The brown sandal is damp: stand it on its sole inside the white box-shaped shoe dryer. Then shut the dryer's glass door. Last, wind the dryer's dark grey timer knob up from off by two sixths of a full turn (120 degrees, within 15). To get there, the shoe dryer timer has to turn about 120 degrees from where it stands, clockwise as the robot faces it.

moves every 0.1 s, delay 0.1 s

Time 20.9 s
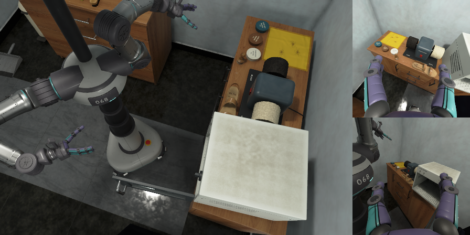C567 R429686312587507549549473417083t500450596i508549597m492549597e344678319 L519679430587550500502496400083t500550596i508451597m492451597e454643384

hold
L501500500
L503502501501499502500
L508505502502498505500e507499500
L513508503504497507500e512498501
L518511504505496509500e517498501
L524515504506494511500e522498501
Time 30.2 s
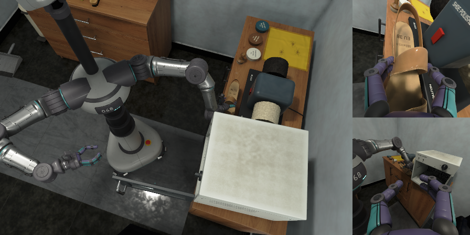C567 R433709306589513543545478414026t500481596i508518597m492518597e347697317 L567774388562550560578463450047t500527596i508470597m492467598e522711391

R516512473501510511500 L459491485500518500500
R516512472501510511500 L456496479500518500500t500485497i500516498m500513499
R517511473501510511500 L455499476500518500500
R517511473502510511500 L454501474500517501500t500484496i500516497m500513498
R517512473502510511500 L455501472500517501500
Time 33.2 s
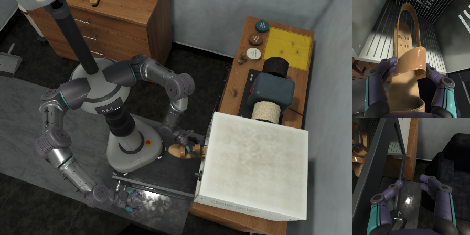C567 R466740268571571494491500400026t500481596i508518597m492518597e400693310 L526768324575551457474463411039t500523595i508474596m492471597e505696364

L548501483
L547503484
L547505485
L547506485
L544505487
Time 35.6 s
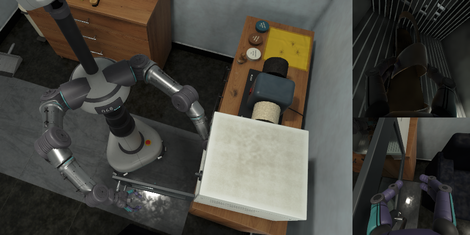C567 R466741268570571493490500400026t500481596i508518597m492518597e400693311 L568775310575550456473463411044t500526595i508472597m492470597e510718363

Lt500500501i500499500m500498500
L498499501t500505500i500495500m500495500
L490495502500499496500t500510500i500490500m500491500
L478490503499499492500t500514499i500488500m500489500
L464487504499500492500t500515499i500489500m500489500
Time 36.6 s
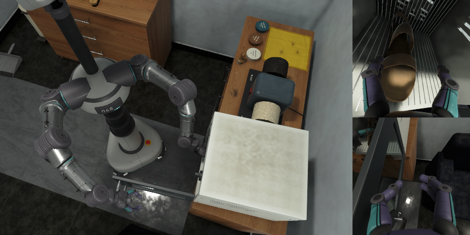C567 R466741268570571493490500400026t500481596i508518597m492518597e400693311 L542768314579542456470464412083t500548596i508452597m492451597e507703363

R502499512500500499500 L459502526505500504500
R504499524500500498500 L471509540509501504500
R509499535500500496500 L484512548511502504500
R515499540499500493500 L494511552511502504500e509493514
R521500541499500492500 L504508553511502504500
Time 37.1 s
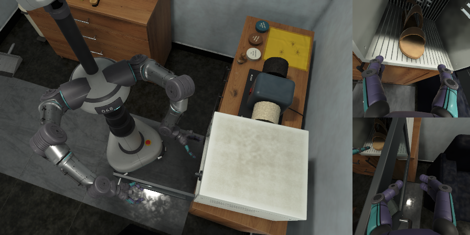C567 R468740277573568493490500400026t500481596i508518597m492518597e398688313 L523770330575552460470473408083t500548596i508452597m492453597e505697364

R525500539499500492500 L512504552511501504500
R530500535499500491500 L519498550510501503500
R533500532499500491500 L523491548509502503500
R536500527500500491500 L525482543509502503500
R539500523500500490500 L526474539508501503500e487464537
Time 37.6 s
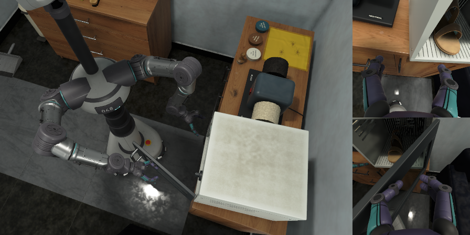C567 R482740296582556491490500401026t500481596i508518597m492518597e400689312 L531771357571563468468488406083t500548596i508452597m492453597e512690380

R542501516499500489500 L525467532507500503500
R543501510499500489500 L523464525507500502500
R544500504499500489500 L517468518505500501500
R541500499499500489500 L511477512503501501500
R532501496499500491500 L506488506
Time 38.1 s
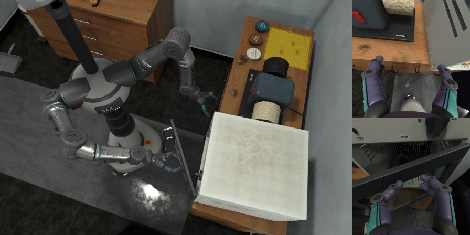C567 R505740304592539491490500400026t500481596i508518597m492518597e414704313 L543755373567570476467499406083t500548596i508452597m492453597e501673396

R523501494499500493500 L502496502501500500500
R517500493499500494500 L500499500
R512500493499501494500
R507500496
R502500499500500499500
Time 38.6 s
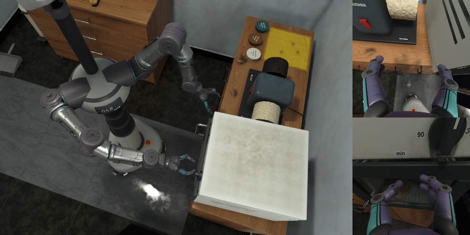C567 R518741301596526490490500401026t500481596i508518597m492518597e424717319 L544752374567571477467500406083t500548596i508452597m492453597e499671397

hold
hold
R495493496500502496500
R490485492499504492500
R487478487498506489500
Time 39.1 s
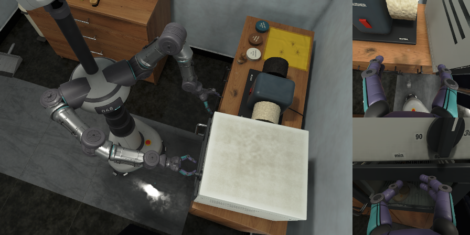C567 R518740300597524489489500401026t500481596i508518597m492518597e423719318 L544752374567571477467500406083t500548596i508452597m492453597e499671397

R488474485497507487500
R493475484498507487500
R500479484498506489500
R507488489499503493500
R511496495
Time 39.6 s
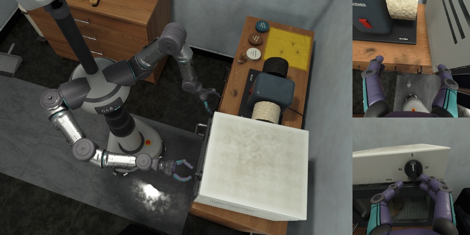C567 R513727292597502477477500403026t500481596i508518597m492518597e417725313 L544752374567571477467500406083t500548596i508452597m492453597e499671397

R512499498
R510499498
R505500499
hold
hold
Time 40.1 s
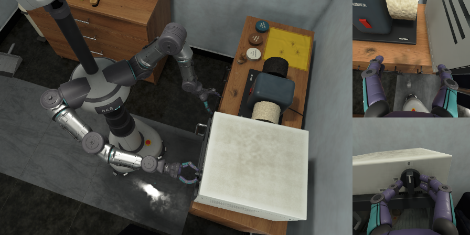C567 R518726290597500477477500403026t500481596i508518597m492518597e425725320 L544752374567571477467500406083t500548596i508452597m492453597e499671397

hold
Rt500503500i500497500m500497500
Rt500504500i500495500m500495500
Rt500505500
Rt500504500i500495500m500495500
Rt500504500i500495500m500495500
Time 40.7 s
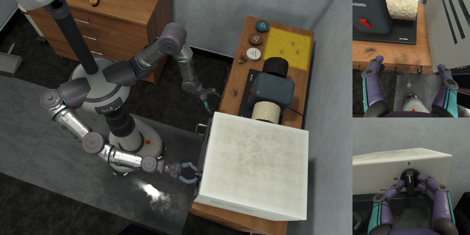C567 R518726290597500477477500403017t500485596i508514597m492514597e425725320 L544752374567571477467500406083t500548596i508452597m492453597e499671397

Rt500504500i500495500m500495500
Rt500504500i500495500m500495500
R500500500501500500500t500504500i500495500m500495500
R500500500507500498500t500499500i500495500m500495500
R500499500513500497500t500501500i500498500m500499500
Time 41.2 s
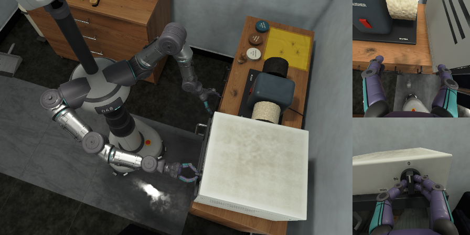C567 R518726290597500477477502403008t500489596i508508597m492508597e425725320 L544752374567571477467500406083t500548596i508452597m492453597e499671397

R500499500522500495500t500511495i500493497m500492497
R500500501531500493500t500521488i500487493m500485492
R500500501538500491500t500526482i500483489m500479487
R500500500542500490500t500524483i500484490m500478486
R500499500545500490500t500524484m500477487
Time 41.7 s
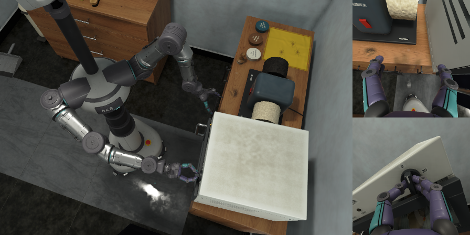C567 R519726290597500477481553418004t500491595i508505596m492509597e425725320 L544752374567571477467500406083t500548596i508452597m492453597e499671397

R500499501547500490500i500484491m500478487
R500499501547500489500
R499499501547500489500
R499499501546500489500
R500499500544500489500
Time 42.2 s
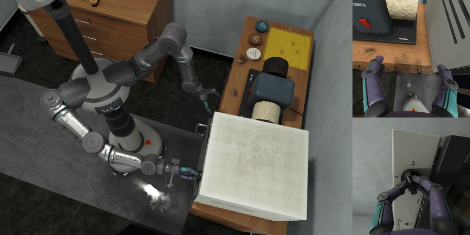C567 R519727290597500477497599488004t500492595i508506596m492509597e425725320 L544752374567571477467500406083t500548596i508452597m492453597e499671397

R500498500543500490500
R499498500541500491500
R499499500536500491500t500522485m500476485
R500499501530500492500
R500498500522500495500
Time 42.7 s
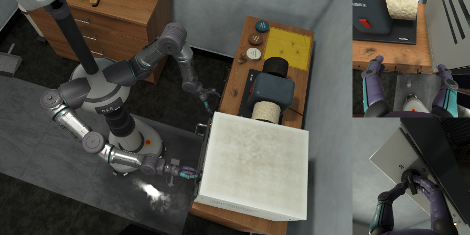C567 R519727290597500477514581557004t500492595i508506596m492509597e425725320 L544752374567571477467500406083t500548596i508452597m492453597e499671397

R499498500514500497500
R499498500507500498500
Rt500522486i500482490m500475485
hold
hold
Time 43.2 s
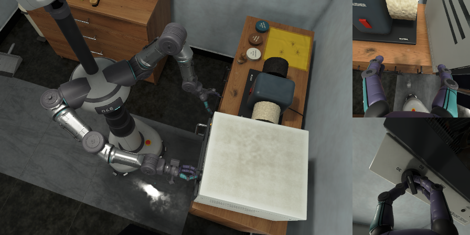C567 R519727290597500477517568571004t500492595i508507596m492510597e425724320 L544752374567571477467500406083t500548596i508452597m492453597e499671397

hold
Rt500521487m500476486
R499499501t500511495i500491496m500487495
R498499501t500499500i500499500m500499500
R497498501i500501500m500501500
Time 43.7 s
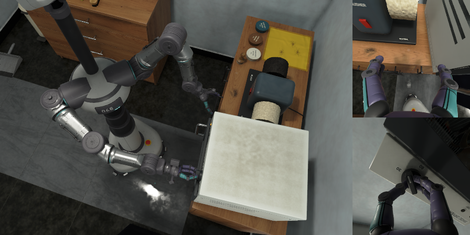C567 R518727290597500477517568571005t500492596i508507596m492510597e425725320 L544752374567571477467500406083t500548596i508452597m492453597e499671397

R497499502501500500500
R493501505501499500500t500500499i500500499m500500499
R485501504t500499499i500501499m500500499
R475500503t500496500i500506500m500504500
R465499506t500491501i500510501m500508500
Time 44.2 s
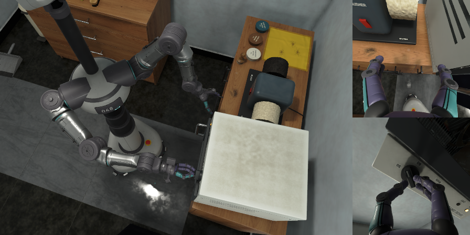C567 R514727292597500478516568572009t500490595i508509596m492512597e420732317 L544752374567571477467500406083t500548596i508452597m492453597e499671397

R459499508499501500500t500488501i500512501m500510500
R459499510t500487500i500513500m500511499
R466499509t500487500i500513500m500512500
R475499507t500487500i500513500m500512500
R485499505t500488500i500512500m500512500
